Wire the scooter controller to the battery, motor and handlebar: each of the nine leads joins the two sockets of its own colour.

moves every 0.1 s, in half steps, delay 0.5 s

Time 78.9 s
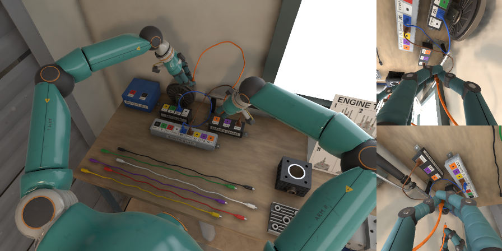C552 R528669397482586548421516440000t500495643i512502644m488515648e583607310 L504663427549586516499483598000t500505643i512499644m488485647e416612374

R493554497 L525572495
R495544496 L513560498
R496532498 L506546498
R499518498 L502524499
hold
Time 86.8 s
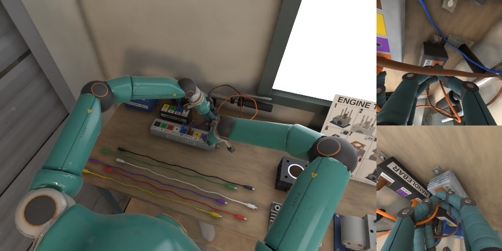C552 R520703396486586549423522440000t500491645i512502645m488508646e578620321 L525702421549585520499478597000t500503643i512499644m488491647e434628377

R497490502t500498500m500502500 Lm500497501
R497492502
R497496502 Li500499500m500501500
Rm500499500
L500502500
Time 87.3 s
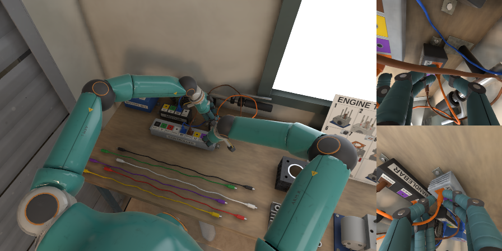C552 R520703396487587548423521440017t500482646i512515646m488517646e577619321 L524702421547586519499479598015t500517645i512485647m488484647e434627377

hold
hold
R500502500
hold
R500504500 L500504500
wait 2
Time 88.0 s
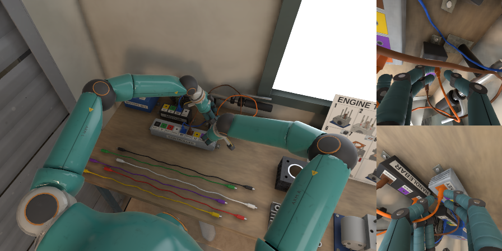C552 R520702396487587548423521440017t500482645i512516646m488517647e577618321 L525702421547586519499479598017t500518645i512483647m488483647e434627377

hold
L502500499t500496501i500506500m500506500
hold
L502500499t500495500i500506500m500506500
Lt500494500i500506500m500506500
Lt500494500i500506500m500506500
Lt500494500i500506500m500506500
L500502500t500498499i500502499m500502499
L498504501t500491496i500507497m500509496
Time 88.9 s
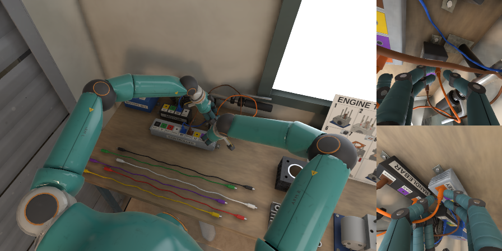C552 R520702396487587548423521440017t500482645i512516646m488517647e577619322 L525702421546586519499479598010t500515646i512488647m488488647e435627377

L498508501t500486493i500510495m500513494
L498512501t500485493i500510495m500514494
L498516501t500484492i500510496m500516493
L497522499t500482491i500510495m500517492
L496526501t500480489i500511494m500519491
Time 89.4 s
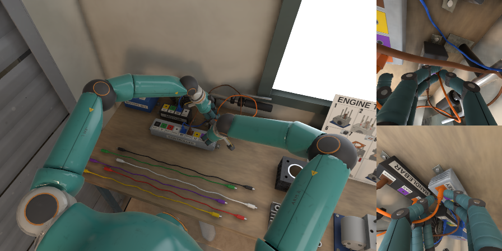C552 R519702396487587548423521440017t500482645i512516646m488517647e577619322 L525702421547586519500479598000t500509646i512495647m488492648e435627377

L496532501t500479488i500512493m500521490
L497536502t500478487i500513493m500522489
L497540502
Lt500479488
L496540501
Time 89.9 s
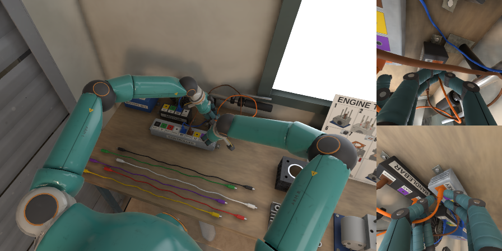C552 R519702396487587548423521440017t500482645i512516646m488517647e577619322 L525703421548586520499478598000t500506645i512500644m488492647e434628377

hold
R501500504
L497536502t500480488
L496522501t500487493i500505497m500515493e509500499
L496508501t500501499i500493501m500502497e508490497
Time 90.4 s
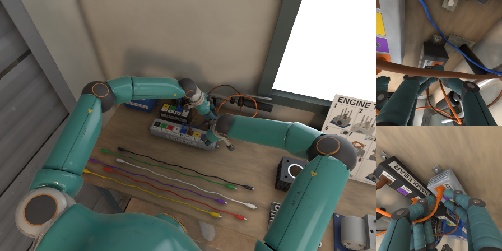C552 R519702396487587548423521440017t500482645i512516646m488517647e577619322 L525703421549585520499478598000t500505644i512501644m488492647e434629377

L498504501t500512501i500484502m500493499
L498504501t500513502i500485503m500492500
L500498500t500514502i500488502m500491500
L502492499t500506501m500493500
Lt500501500m500498500
hold
Lm500502500
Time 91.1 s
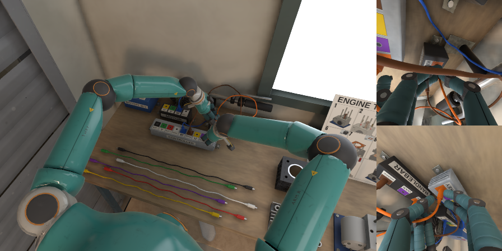C552 R519702396487587548423521440017t500482645i512516646m488517647e577619322 L525703421547586519499479598002t500510644i512492645m488489646e435627377

hold
R502500499t500499500i500502500m500501500 L500498500t500501500i500499500m500499500
R502488496 L493484497
R503476491 L484466494i500499500
R508464487496498498500e504468485 L469452490499502506500i500499500
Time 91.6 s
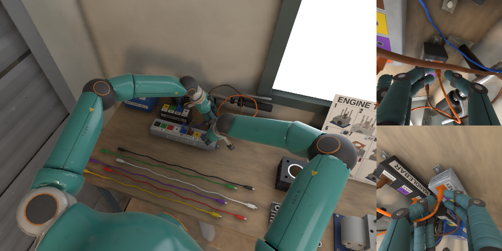C552 R519702396487587548423521440017t500482645i512516646m488517647e577619322 L525702421546586519499479598018t500518645i512483647m488483646e435626377

R511458485492494491500e499466488 L456448489499504513500
R515456483484490484500 L448450487498508521500
R518458480476486480500 L442456486496512529500
R520460476474482479500 L438462484495512532500
R522462472474482479500 L433468483497512534500
R524468471474484477500 L430478480497512534500
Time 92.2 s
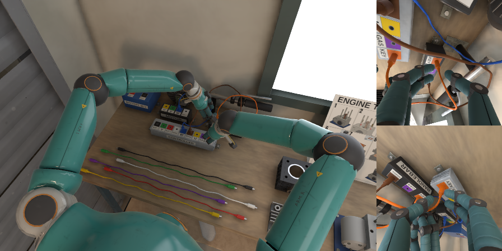C552 R521694394488588545425522438020t500481645i512518646m488518647e578613319 L518692420543588519502479598020t500519645i512482647m488482646e429619376

R527472469474484477500 L430482480497512534500
R528478466474482477500e481482504 L429488478497514534500
R531484464474482477500e484484501 L429492478497514534500
R531490464475484478500e483488504 L428496477497512534500
R530496462475484478500e485492506 L428500477497512534500
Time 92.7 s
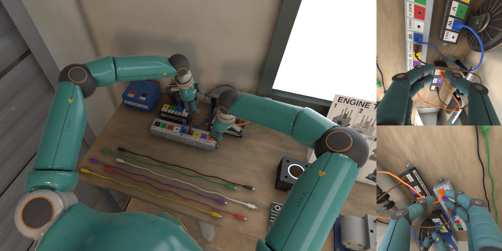C552 R528684386502597523439519423020t500481645i512518646m488518647e574607318 L500683415517598513518484597020t500519645i512482647m488482646e425609373

R529502461474484477500e482496510 L428504477497512534500
R530510460474484477500e482500512 L428508477497512534500
R529514461474484477500 L430512476497512534500
R527518462475484478500 L431516474497512534500
R526524463475484478500 L433520476497512534500
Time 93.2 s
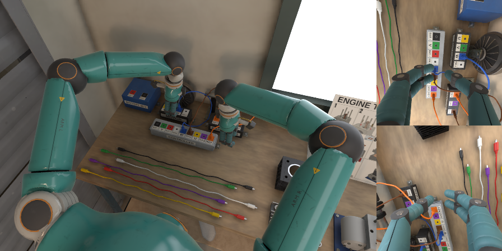C552 R536680376520598502456511411020t500481645i512518646m488518647e570603319 L480681409488599510534494594020t500519645i512482647m488482646e422604370

R524528464474484477500 L433522476497512534500e502494496
R522532468474484477500 L433526476497512534500
R520536469474484477500e474520523 L433530476497512534500
R518538470475484478500e468520524 L435534477497512534500
R517542471475482478500 L437540475497512534500
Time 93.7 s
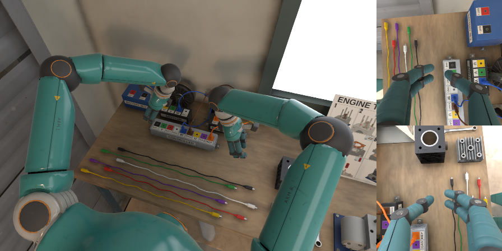C552 R544684365542589484471496404020t500481645i512518646m488518647e567604322 L459684403459590511544509589020t500519645i512482647m488482646e420601369

R515546475474482477500 L441548478497512534500e505538518
R512546479475484478500 L445550480498512533500e510548522
R509546484476486480500 L451554482499512530500
R506542488479486480500 L461550486498510528500
R505540489483488485500 L473548489497508524500
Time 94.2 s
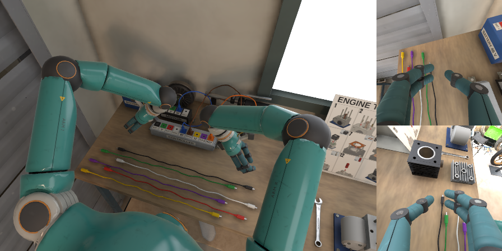C552 R550694356563573472484477404020t500481645i512518646m488518647e560611329 L440692397434574515549526583020t500519645i512482647m488482646e422603370

R504528495488492489500 L484538494499506516500
R503514498493496493500 L492520496498504508500
hold
L500500500
hold
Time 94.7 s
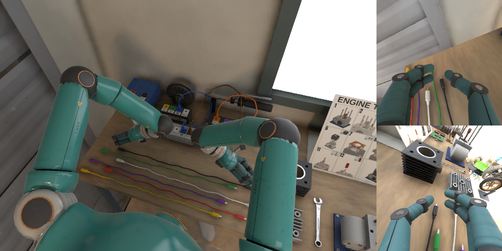C552 R553705351579553469491460409020t500481645i512518646m488518647e550623335 L428705393419554522548541578020t500519645i512482647m488482646e428616375

R497502499 L500502500t500498500i500502500m500502500
R493512497t500504499i500497499m500497499 L504512495t500496499i500504499m500503499
R487522495500498500500t500502500i500498500m500498500 L508522490501502502500t500498500i500502500m500502500
R487532495t500505498i500496499m500496499 L508530490t500495499i500504499m500504499
R488536496t500500501i500499501m500500501 L505534494502502499500t500501501i500500501m500500501
R492536498501500502500 L504536495502502499500
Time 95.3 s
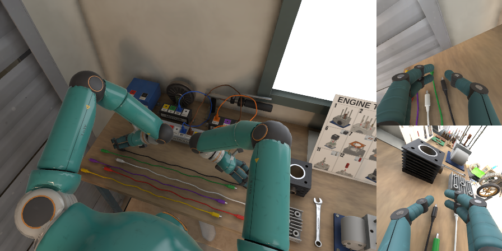C552 R553707351581550468491457410020t500481645i512518646m488518647e549625336 L427708392417551523548543577020t500519645i512482647m488482646e429618375

R497532499t500498501 L502532496500502500500t500502501
R500526500500498500500 L502526499i500499500
R500522500e491512504 L500520500
R499516498
Rt500496502 Lt500504502
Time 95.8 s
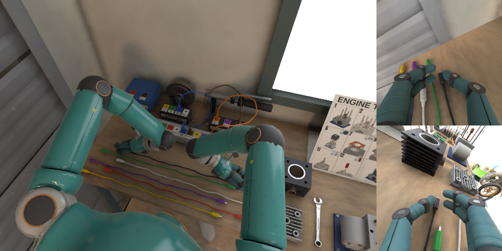C552 R550715350581550469492457410015t500484645i512515647m488516647e546632338 L428716390417550525549542576014t500516645i512485647m488484647e433625376

Rt500494503 Lt500506502
Rt500493503 Lt500507503
Rt500499503i500495500m500494500 L498512494t500501502i500505500m500505500
R498514494t500501502i500494500 L498514494t500499502i500506500m500506500
R498516494t500502501m500493499 L497516495t500498502
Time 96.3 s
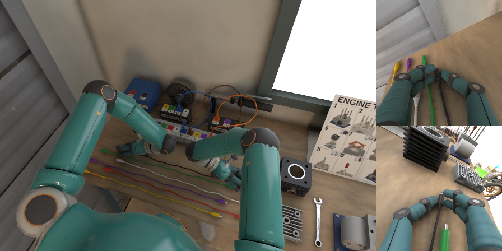C552 R550718350582549470492458409011t500487644i512516647m488516647e545634339 L429719391417549527549542576012t500513644i512484647m488484647e435628377

R498516494t500496502i500494500m500498499 L497516495t500504501i500506499m500501499
R498516494i500494500 L497518495i500506500
R498518494t500497502i500497500m500496499 Li500506500
Rt500507497i500493496m500488495 Lt500500501i500503499m500506498
Rt500516492i500486492m500479492 Lt500490496i500509494m500514495
Rt500523486i500481488m500473487 Lt500480490i500516490m500522491
Ri500485491 Lt500478487i500517490m500525489
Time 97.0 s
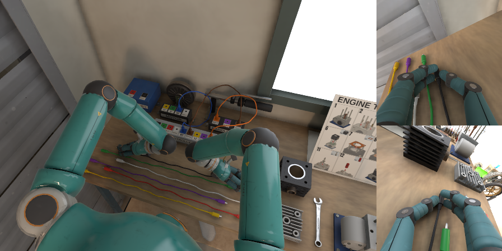C552 R550719350582549470492458409003t500492644i512509647m488515648e544635339 L429719391417549527549542577003t500509644i512491647m488485648e435628377

Ri500486492 L498516494i500514492
Ri500487493
hold
R497512495 L498514494t500482489
R495494496 L501502494
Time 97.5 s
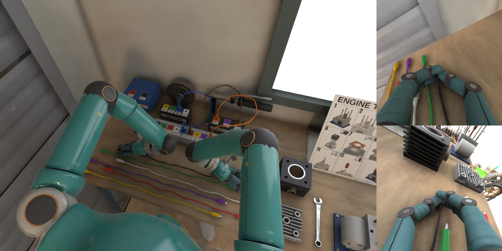C552 R550719350582549470493457410000t500496642i512500643m488515647e544635339 L429719391417549526549543576000t500505642i512499643m488485647e435629377

R492470498505502507500 L502488496500498493500
R492442506511506512500 L506472501500494483500
R491428511516510520500t500515492i500491495m500477490 L508458509501490473500t500484491i500511494m500523490
R489424515518512526500t500509496i500495498m500482493e546420471 L506454513502488467500t500489494i500507496m500519492e418452493
R488422521520514530500t500505498i500498499m500485495e547420465 L506454520501486466500t500495498i500502499m500514495e413460490
